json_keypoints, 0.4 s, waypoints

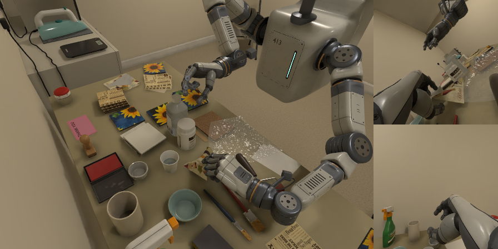R 505 15 967, 74 48 -47, 67 -44 60, 19, tips 15 23 124, 15 70 125, 6 43 75, -10 40 67, -22 39 60. L 535 145 795, 26 -71 -66, -11 65 -75, 22, tips 15 -21 125, 15 -73 126, 6 -44 74, -10 -40 67, -22 -39 60. Camera 810 427 1335, -41 -60 -68, -82 57 0
{"right": {"points": [416.4, -42.6, 1023.7, 492.0, 23.9, 955.5, 518.1, 6.8, 978.9], "thumb": [14.6, 22.9, 124.1], "index": [15.2, 70.4, 125.1], "middle": [6.1, 43.3, 74.5], "ring": [-10.1, 40.3, 66.5], "little": [-21.6, 39.2, 59.6]}, "left": {"points": [503.6, 230.0, 873.8, 532.9, 158.8, 779.3, 537.3, 131.3, 810.8], "thumb": [15.1, -21.1, 124.8], "index": [15.5, -72.7, 125.8], "middle": [6.3, -43.8, 74.2], "ring": [-10.1, -40.1, 66.6], "little": [-21.6, -39.1, 59.9]}}

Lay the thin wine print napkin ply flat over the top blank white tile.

{"right": {"points": [416.4, -42.6, 1023.5, 492.0, 23.9, 955.3, 518.0, 6.8, 978.7], "thumb": [14.8, 22.7, 124.1], "index": [14.3, 70.6, 125.1], "middle": [6.0, 43.3, 74.6], "ring": [-10.1, 40.3, 66.6], "little": [-21.2, 39.2, 59.1]}, "left": {"points": [503.5, 230.3, 873.7, 533.4, 155.3, 783.5, 536.7, 135.2, 806.6], "thumb": [15.2, -29.3, 124.8], "index": [15.5, -64.7, 125.9], "middle": [6.2, -43.8, 73.7], "little": [-21.3, -39.1, 60.0]}}
